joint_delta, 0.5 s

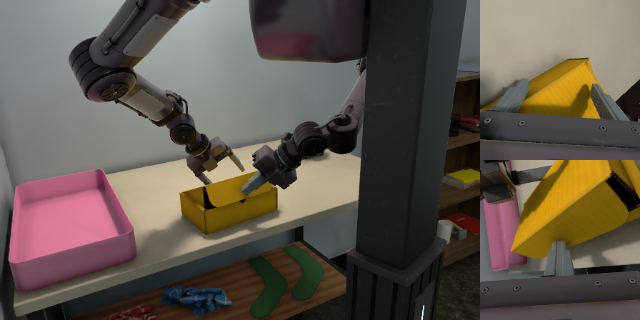R joints 20 37 -109 107 53 -38 -82, 287 -4 101, 65 38 -66, -33 -65 -69, 0. L joints 50 23 -89 73 -42 2 -88, 425 -53 83, -8 -59 -80, -57 -63 53, 92. Torso joints 933. Base. Camera -373 616 500, 70 -63 -33, -68 -73 -5

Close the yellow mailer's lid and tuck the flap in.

R528517514521464481488501 L498500500501499499503499 B500500500
